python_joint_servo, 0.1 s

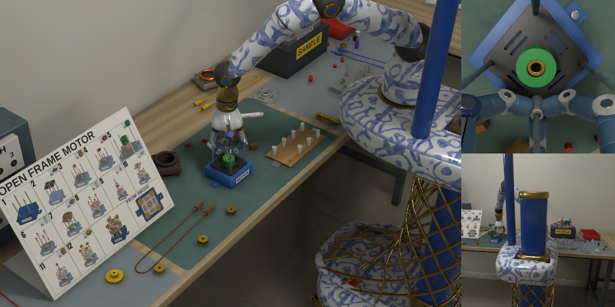R joints -61 53 -16 87 21 42 20, 397 409 52, 0 2 -100, 97 26 1, 7, tips 0 -13 132, 10 5 132, -9 5 132. Torso joints 581. Base. Camera -583 1631 1257, 49 -62 -61, -78 -62 0
arm.servo_j([-1.068, 0.919, -0.287, 1.526, 0.365, 0.733, 0.358])
arm.gripper.move(0.007)
arm.move_thumb(0.000, -0.013, 0.132)
arm.move_index(0.010, 0.005, 0.132)
arm.move_middle(-0.009, 0.005, 0.132)
torso.move(0.581)
base.move(0.000, 0.000, 0.000)

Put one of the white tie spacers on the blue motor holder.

arm.servo_j([-1.069, 0.917, -0.287, 1.527, 0.364, 0.733, 0.358])
arm.gripper.move(0.000)
arm.move_thumb(0.000, -0.013, 0.131)
arm.move_index(0.009, 0.005, 0.132)
arm.move_middle(-0.008, 0.005, 0.132)
